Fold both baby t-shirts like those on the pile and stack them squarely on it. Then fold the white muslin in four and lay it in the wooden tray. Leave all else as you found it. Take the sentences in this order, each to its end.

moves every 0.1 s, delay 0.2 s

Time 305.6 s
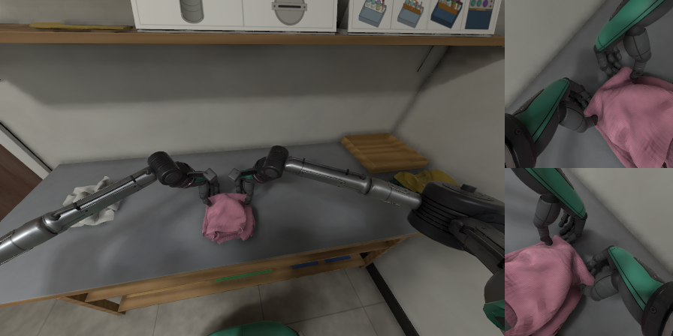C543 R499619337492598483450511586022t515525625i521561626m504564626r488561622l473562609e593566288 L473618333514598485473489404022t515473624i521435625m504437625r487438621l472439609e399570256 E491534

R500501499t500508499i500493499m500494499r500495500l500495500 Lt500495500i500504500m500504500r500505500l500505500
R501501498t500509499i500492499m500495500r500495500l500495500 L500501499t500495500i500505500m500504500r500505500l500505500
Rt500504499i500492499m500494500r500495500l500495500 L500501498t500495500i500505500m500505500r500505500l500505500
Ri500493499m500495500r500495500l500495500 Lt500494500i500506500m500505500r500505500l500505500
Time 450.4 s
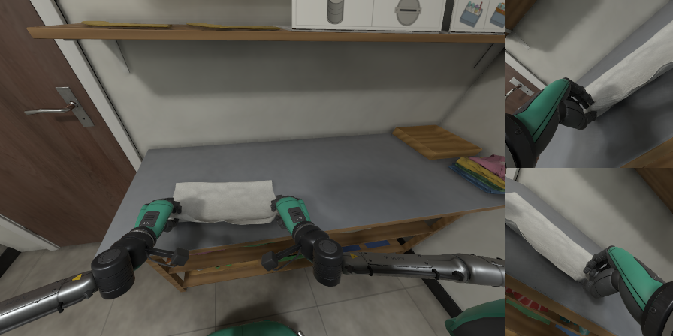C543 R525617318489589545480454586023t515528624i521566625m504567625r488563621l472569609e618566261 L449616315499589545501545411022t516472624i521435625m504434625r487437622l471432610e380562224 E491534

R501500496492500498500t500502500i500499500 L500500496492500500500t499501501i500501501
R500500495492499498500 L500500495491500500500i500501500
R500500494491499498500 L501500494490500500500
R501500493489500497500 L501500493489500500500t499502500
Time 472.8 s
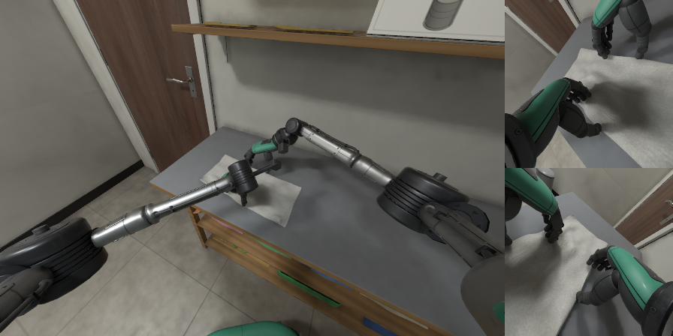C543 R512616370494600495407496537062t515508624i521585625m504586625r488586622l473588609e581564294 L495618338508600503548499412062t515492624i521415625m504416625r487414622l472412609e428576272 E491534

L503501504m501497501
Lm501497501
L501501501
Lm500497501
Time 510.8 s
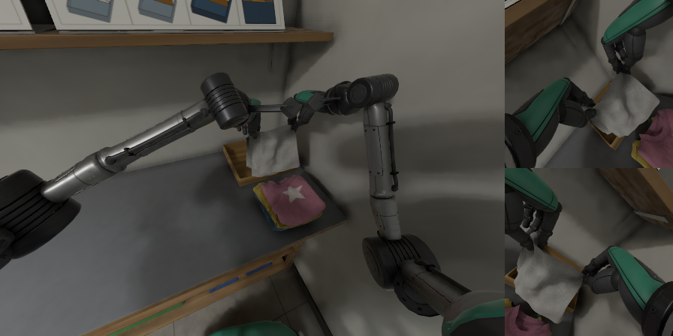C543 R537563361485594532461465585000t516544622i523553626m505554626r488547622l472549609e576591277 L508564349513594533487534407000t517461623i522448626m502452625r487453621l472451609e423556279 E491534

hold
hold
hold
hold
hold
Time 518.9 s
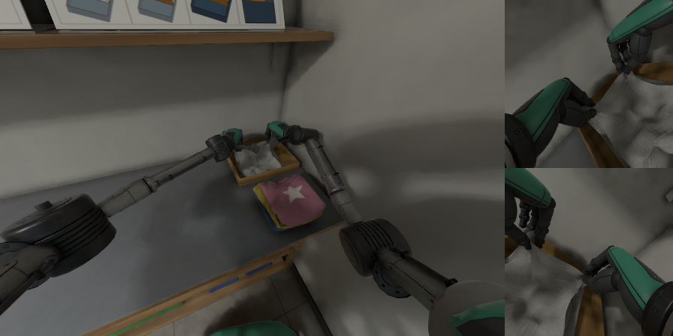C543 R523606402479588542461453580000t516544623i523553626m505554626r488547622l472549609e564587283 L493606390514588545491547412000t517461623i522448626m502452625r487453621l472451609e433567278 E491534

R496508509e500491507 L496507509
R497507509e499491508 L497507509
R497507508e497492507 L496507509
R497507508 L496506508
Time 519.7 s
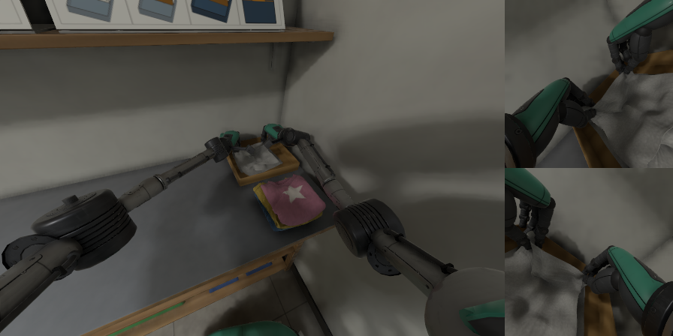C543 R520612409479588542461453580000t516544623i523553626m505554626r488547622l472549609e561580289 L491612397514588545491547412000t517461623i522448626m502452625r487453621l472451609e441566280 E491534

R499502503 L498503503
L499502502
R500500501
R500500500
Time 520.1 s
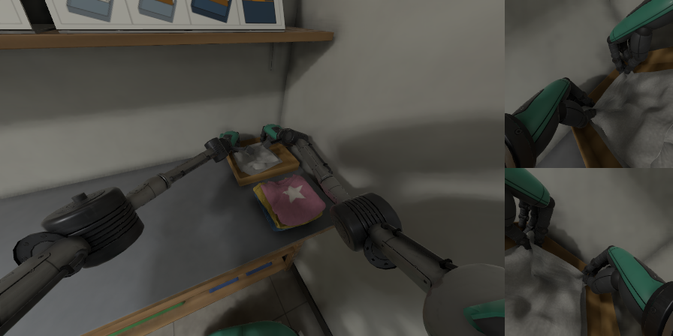C543 R520613411479588542461453579000t516544623i523553626m505554626r488547622l472549609e560578291 L490613399514588546491547412000t517461623i522448626m502452625r487453621l472451609e444566281 E491534

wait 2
Rt504529484 Li496524488
Rt503519490i497486493m499493495r499504500l499504500 Lt501477490i498516493m502503497r500495501l499495500
Rt500499498i498503499m499505498r499514501l499511501 Lt499497498i499499499m501492500r499486501l499487501
Rt500485501i499508498m499511499r500517500l499518501 Lt497511501i498488499m501483501r500484501l500481500
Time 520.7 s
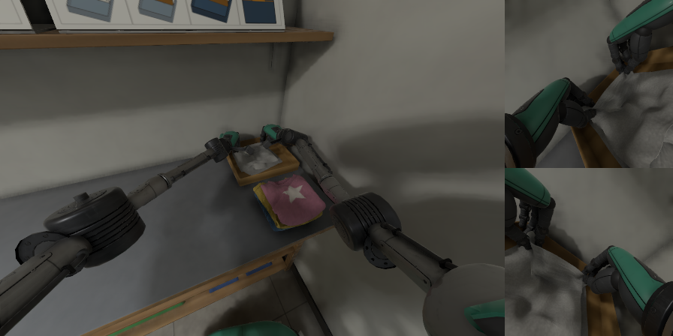C543 R520613411479588542461453579000t516544623i523553626m505554626r488548622l472549609e560578291 L490613399513588546491547412000t517460623i522448626m502452625r487453621l472451609e444566281 E491534

Rt500481503i498514499m500513500r500512500l500513500 Lt497515501i494486499m501484500r501489500l500487500
Rt500481503i499513499m500510501r501508499l501506499 Lt498516502i497484499m501487500r501491499l501494499
Rt500492501i499507500r500505500l501505499 Lt499507501i498493500m501495500l501496499
Rt500499500i500501500m500501500 Lt500501500i500498500m500499500r500496500
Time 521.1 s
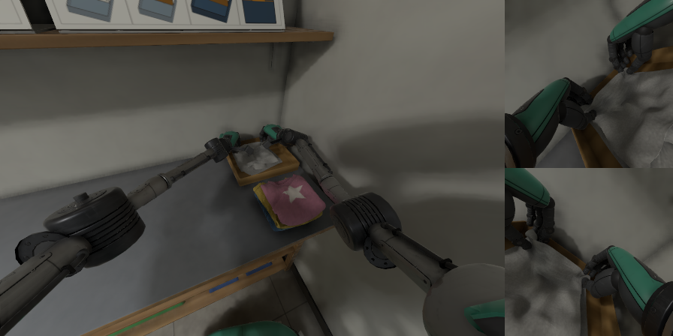C543 R520613411479588542461453579019t515530624i521563625m504565625r487563622l471565610e560578291 L490613399513588546491547412019t515470624i522437625m504435625r487437622l471434610e444566281 E491534

Lm500501500
L500500499
hold
hold
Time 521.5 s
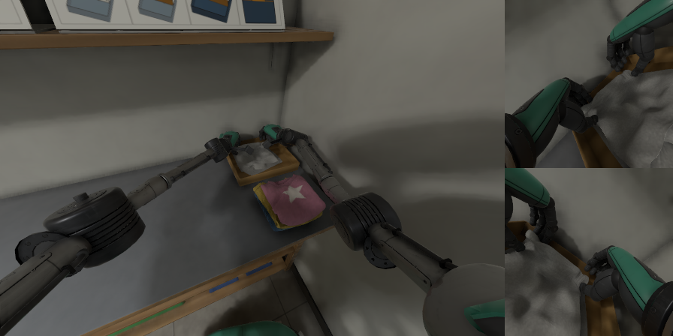C543 R520613411479588542461453579026t515527624i521567625m504567625r487567622l472569609e560578291 L490613399513588546491547412026t515473624i521433625m504433625r488432622l472431609e444566281 E491534

R500500499
hold
hold
R500498500 L500498499
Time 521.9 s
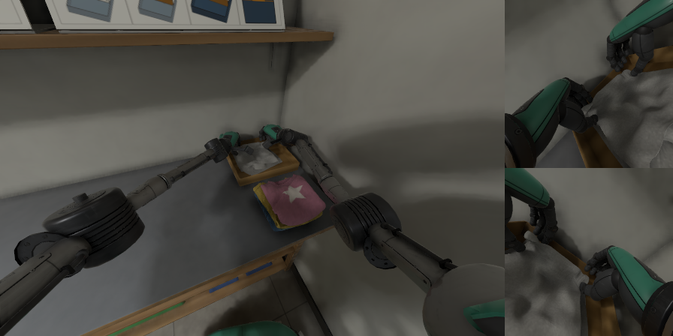C543 R520614411479588542461453579025t515527624i521567625m504567625r487568622l472569609e560578291 L490614399513588546491547412026t515473624i521433625m504433625r488432622l472431609e444566281 E491534

R500496500 L500496499
R501491501 L499492500
R501488501 L500488500
R501486500 L499487500
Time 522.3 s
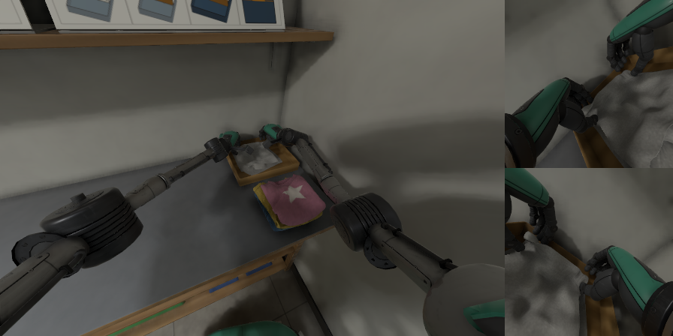C543 R520612411479588542461453580025t515527624i521567625m504567625r487568622l472569609e560578291 L490612399513588546491547412026t515473624i521433625m504433625r488432622l472431609e443566281 E491534

R501486499 L499486499
R501486498 L499486498
R502486497 L501485496
R504486494 L501485493
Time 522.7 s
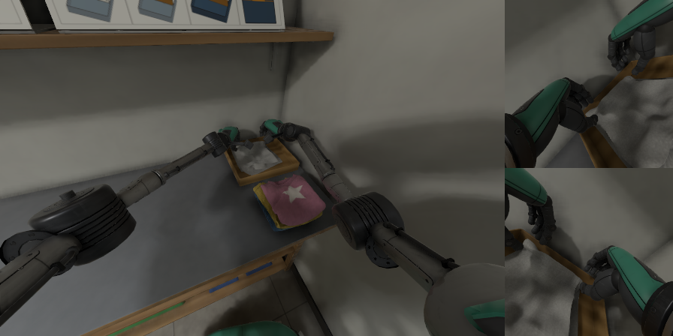C543 R520606411479588542461453579025t515527624i521567625m504567625r487568622l472569609e561578291 L489606398513588546491547412026t515473624i521433625m504433625r488432622l472431609e439564281 E491534

R506485492 L502485491
R505487491 L502487490e486497498
R504488492 L502488491e488496499
R504491494 L501491493
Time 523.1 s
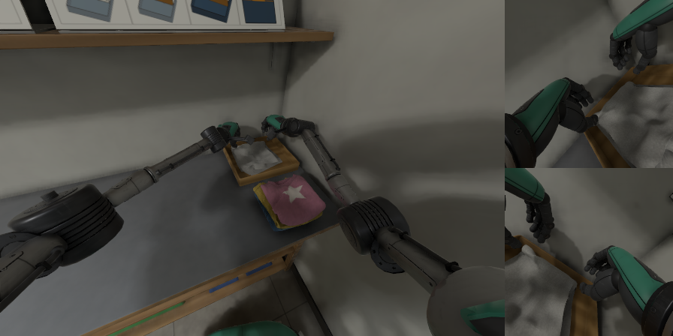C543 R522600408479588542461453579025t515527624i521567625m504567625r487568622l472569609e564580289 L490600395513588546491547412026t515473624i521433625m504433625r488432622l472431609e434563280 E491534

R503493496 L501494495
hold
hold
hold
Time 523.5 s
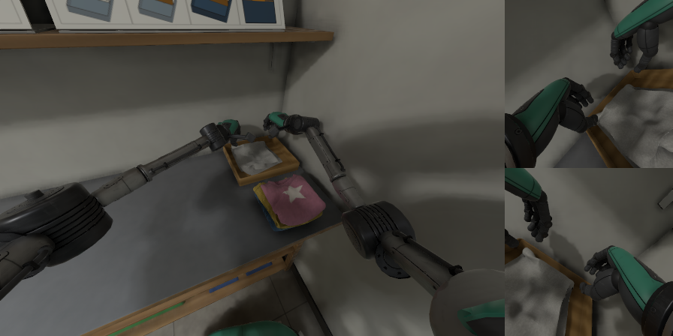C543 R523597406479588542461453580025t515527624i521567625m504567625r487568622l472569609e566581288 L490597393513588546491547412026t515473624i521433625m504433625r488432622l472431609e431563280 E491534

Rt500505500i500496500m500495500r500494500l500495500 L501499500t500496500i500505500m500505500r500505500l500505500
R499500499i500491500 L501499500500501500500i500509500
R498500499t500505500m500495500r500494500l500494500 L501500500t500496500i500504500m500505500r500506500
R498501499t500504500i500496500m500495500r500495500l500495500 L501501501500501500500t500497500i500505500m500505500r500506500l500504500
R498502499t500504500i500498500m500495500 L502502501501502500500t500497500m500504500r500504500l500504500
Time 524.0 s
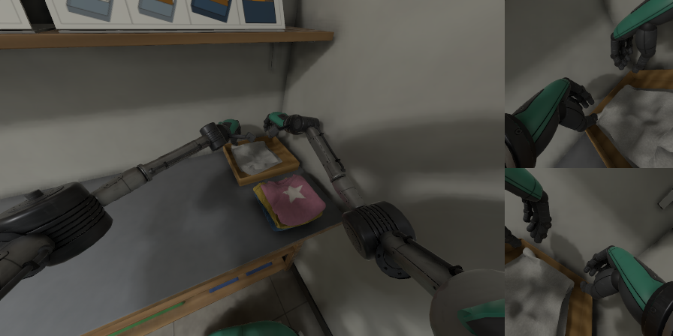C543 R523597406479588542461453580015t515531624i521560625m504563625r487562622l472565609e566582288 L491597393514588545490547412016t515470624i521439625m504438625r488437622l472435609e431563280 E491534

R497503499t500502500i500501500m500499500 L503503501501502501500t500497500
R497504499t501508498i500495499m500498499 L502505501t500496500
R497506499501499500500t500501500i500499500m500499500 L502506501500502501500t500497499i499502499m500501499
R497506499t500506498i500497499m500498499 L502507502500502501500t501488497i499507498m500504499
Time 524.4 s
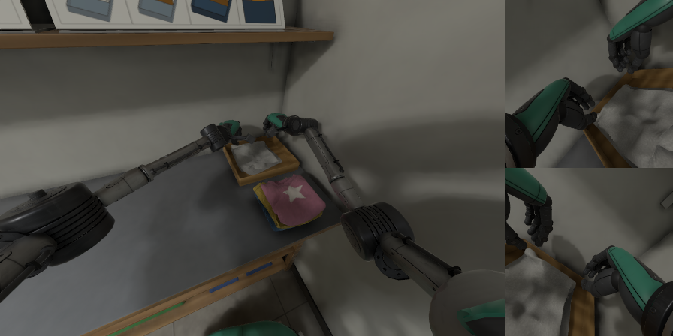C543 R522599406479588542461453579009t515535624i521558625m504559625r487559622l472561609e566582287 L492599393514588546488547413010t515466624i521442625m504441625r488441622l472439609e433563280 E491534

R497507499500499500500t501513495i500494498m500495499 L502507502500502501500t500499500i500501500m500501500
R496508500t499498501i500502501m500500501 L501508502500502501500t500492498i500504499m500502500
R496510501500498500500m500501501 L501511502500503501500t499505502i500496501m500498501
R495511501i500503501 L501513503500503501500i500497501
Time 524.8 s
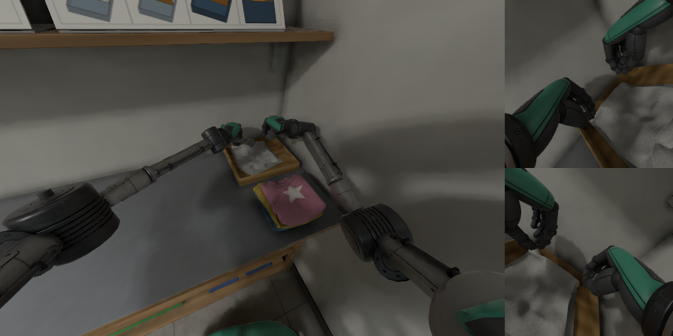C543 R521602405479588542460453579000t516543622i521555624m504555624r487558622l472561609e565583287 L492602394514588545484547413001t516460623i521445625m504443625r488441622l472439609e435563280 E491534

R495513502500498500500 L500515505500502501500
R495513503 L501514505
R497512503500499500500 L500512504500501500500
R497510503 L500510503
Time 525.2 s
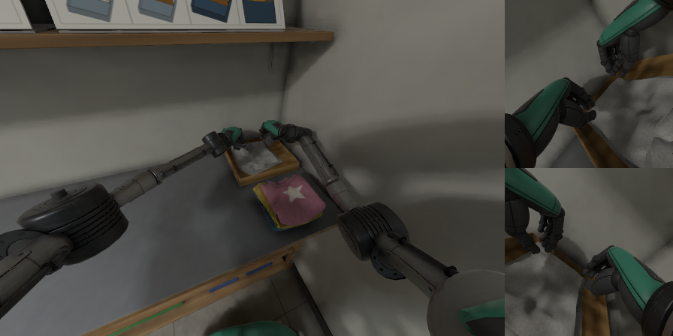C543 R518608406477588541458453578007t515536624i521558625m504558625r487558622l472561609e563582288 L493609396514588545481547414007t515464624i521442625m504442625r488441622l472439609e439564281 E491534

R497508503 L499509504
R497507503 L500507503
R499506503 L499505503
R499503503 L499503502
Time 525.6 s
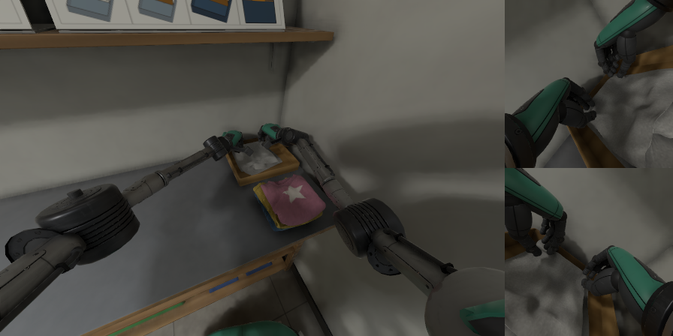C543 R517612408477588541457453577007t515536624i521558625m504558625r487558622l472561609e561580289 L493613398515588545480547414007t515464624i521442625m504442625r488441622l472439609e443564281 E491534

R499502502 L499502502
hold
hold
hold
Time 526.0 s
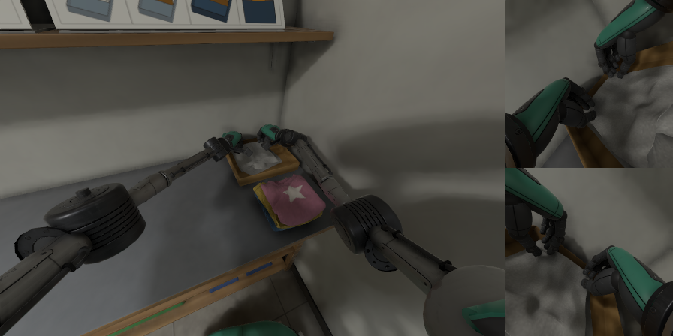C543 R517613409477588541457453577007t515536624i521558625m504558625r487558622l472561609e560579290 L492614399515588545480547414007t515464624i521442625m504442625r488441622l472439609e445564281 E491534

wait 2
R500501500 L500501500
hold
R499501501 L501501500
R499502501 L501501501
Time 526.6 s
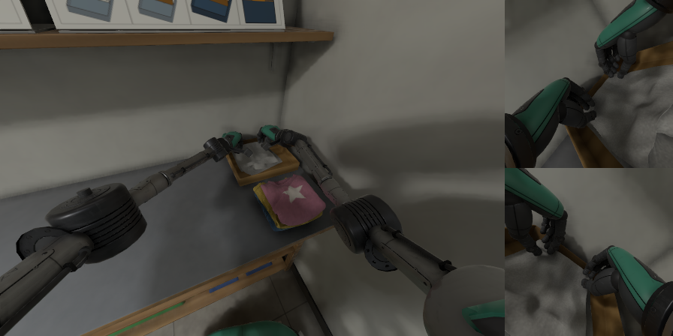C543 R517613409477588541457453577007t515536624i521558625m504558625r487558622l472561609e560579290 L492614399515588545480547414007t515464624i521442625m504442625r488441622l472439609e445564281 E491534

L501502501
R500501500 L500502501
R500501501
R499502501 L500501500
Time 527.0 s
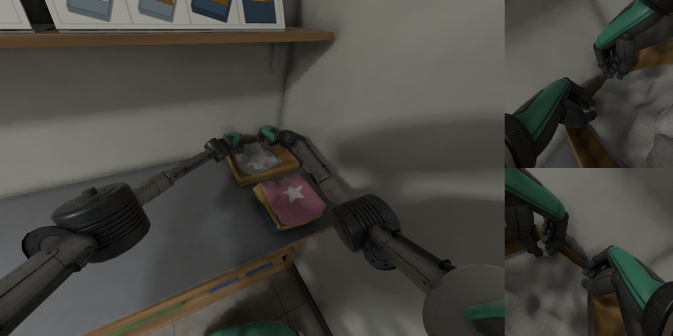C543 R517614409477588541457453577007t515536624i521558625m504558625r487558622l472561609e559579290 L493615399515588545480547414007t515464624i521442625m504442625r488441622l472439609e447564282 E491534

R499502501 L500501501
L501502501
R500501501 L501502501
R500502501
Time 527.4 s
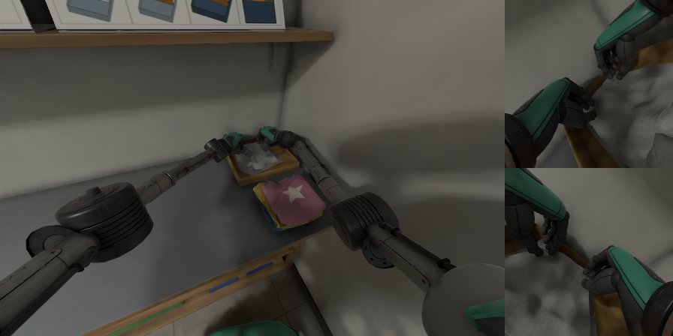C543 R516615410477588541457453577007t515536624i521558625m504558625r487558622l472561609e559578291 L493616400515588545480547414007t515464624i521442625m504442625r488441622l472439609e449564282 E491534

hold
Lt500502500
L500502500
Lt500503501
L500501500t500507501i500497500m500497500r500497500l500497500
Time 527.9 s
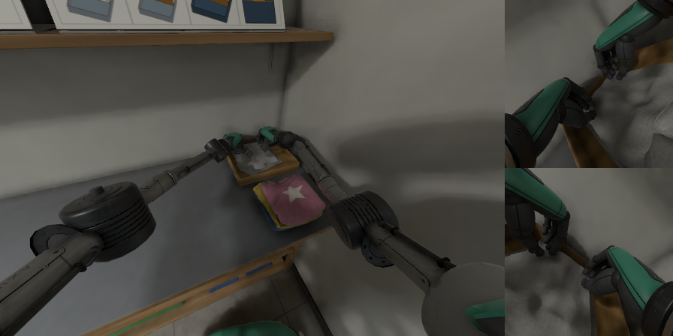C543 R516616410477588541457453577007t515536624i521558625m504558625r487558622l472561609e558578291 L493616400515588545480547414006t515462624i521442625m504442625r488441622l472439609e450563282 E491534

R500499500 L499499500t500514501i500492500m500492500r500492500l500492500
R501498499 L498497499t501522500i500486500m500487500r500488500l501489501
R501495499 L498494498t501529499i500483500m500486500r500484500l500485501
R502493498 L497493498t501533498i500482500m500485500r500482500l499481500
R502490497 L498491497500499500500t500535496i500482500m500483500r500484500l500482499
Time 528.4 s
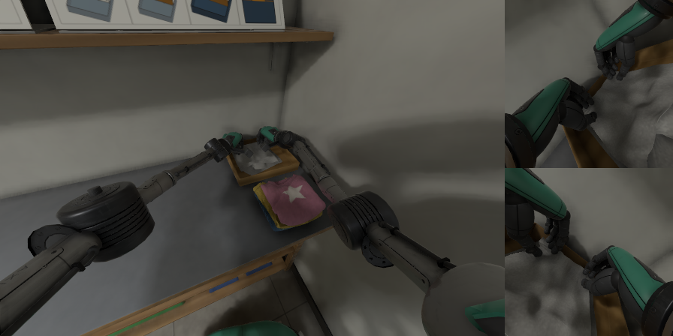C543 R516615410477588541458453577007t515536624i521558625m504558625r487558622l472561609e559578291 L493614400515588545480547414033t516477624i521429626m504430625r488431622l473428610e447564282 E491534

R503489497500501500500 L497490496500498501500t500535495i500482500m500482500r500477500l501484498
R503487498 L499490495499498501500t500528495i500486500m500483500r500482499l501490498
R503486497 L500490495499498500500r500489500
R503484496 L502490495499498500500t500502500r500497500l499496498
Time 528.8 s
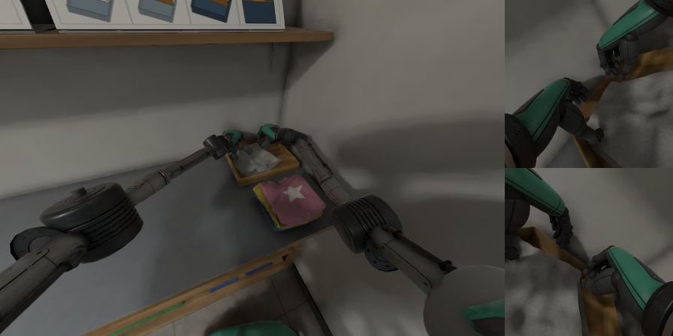C543 R517611409478588542458453578007t515536624i521558625m504558625r487558622l472561609e561580289 L492611398513588545481547414087t516512621i521409626m504412626r488410622l473408608e442564281 E491534

R504483496500501500500 L503491494499498501500t499486505
R504480497 L505491493499497501500t499481506r500501500
R505478497 L506492492498496501500t499484504
R506476496500501500500 L508492492497496502500
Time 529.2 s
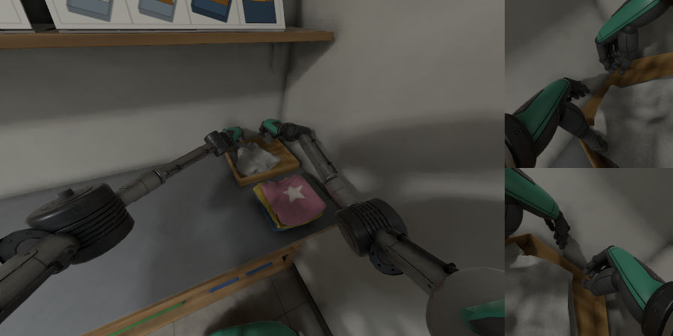C543 R519604407478588542459453578007t515536624i521558625m504558625r487558622l472561609e564581289 L493607396511589544484545412096t516515621i521404626m504404626r488403622l473406607e439564281 E491534

R506475496 L510492491497495502500
R505475497500501500500 L511493490497495502500t500499500
R504474498500501500500 L510495490497495502500
R503477498 L509497491497496501500
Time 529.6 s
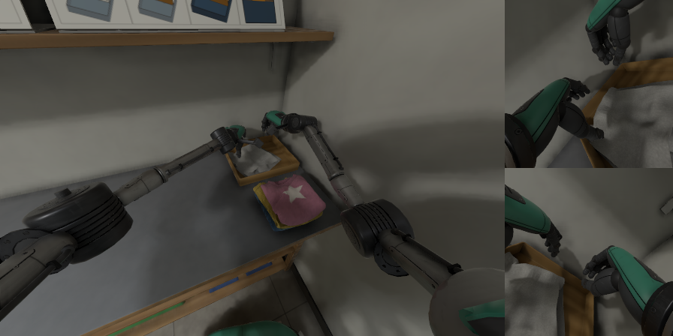C543 R521593406479588542460453578007t515536624i521558625m504558625r487558622l472561609e566580289 L496604392506591541489541410084t515503624i521404626m504404626r488404622l473406607e440564281 E491534

R503480497500501500500 L509498491498497500500
R502482497 L509500491498497500500
R501482498500501500500 L509501491498497501500
R501483499 L509503491498497501500
